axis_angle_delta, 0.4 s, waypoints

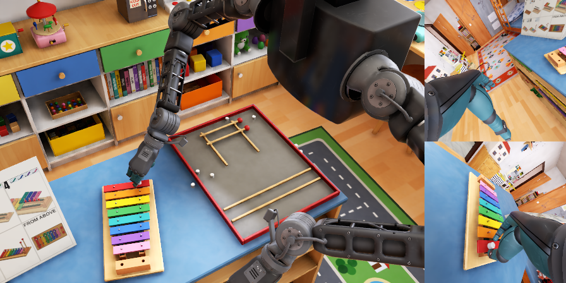R 450 -256 62, 24 -24 -94, 81 59 6, 11, tips 15 28 124, 15 66 126, 7 43 69, -10 40 64. L 429 319 239, 0 0 -100, -100 0 0, 96, tips 15 12 123, 21 -106 124, 4 -106 125, -13 -107 122. Camera 716 664 1171, -36 -61 -71, -86 50 1

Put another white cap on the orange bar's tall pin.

right position: -0.4 0.0 1.1; rotation: 0.03 0.04 1.00 0.5; gripper: 1.1; thumb: 0.0 0.0 0.0; index: 0.0 0.0 0.0; middle: 0.0 0.1 0.5; ring: 0.0 0.0 0.2
left position: 0.0 0.0 0.0
